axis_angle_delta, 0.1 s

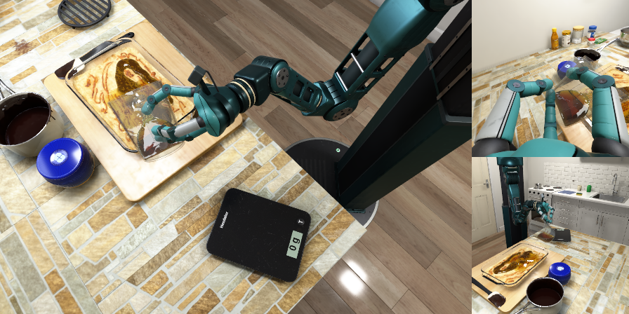R 552 230 253, 92 29 -25, 11 -82 -56, 28, tips 0 -4 146, 34 19 153, -20 12 154. Camera 380 499 751, 4 -41 -91, -100 -7 -1

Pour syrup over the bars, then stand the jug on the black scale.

position: 0.0 0.0 0.1; rotation: -0.92 -0.40 0.00 0.3; gripper: 1.3; thumb: 0.0 1.7 -1.2; index: -0.7 -0.4 -0.2; middle: 1.5 -0.9 -0.7
